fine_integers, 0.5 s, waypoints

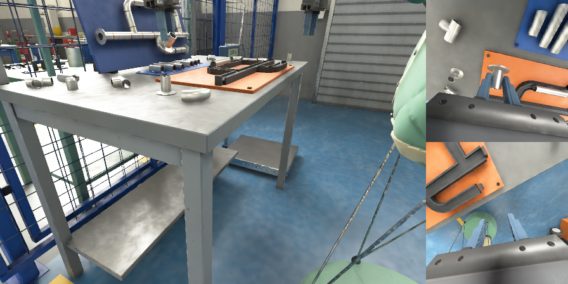R 502 -450 942, 0 0 -100, -9 -100 0, 46. L 756 46 928, -11 -1 -99, 17 -99 0, 24. Camera 182 568 943, 55 -72 -43, -79 -61 1
50250,-44990,94199,31376,-1411,-52,4637,75555,4628,92815,31202,2669,-1771,2447

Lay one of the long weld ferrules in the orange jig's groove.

50212,-44959,94180,31386,-1402,-53,4637,77098,-15259,92675,30918,2682,6658,0
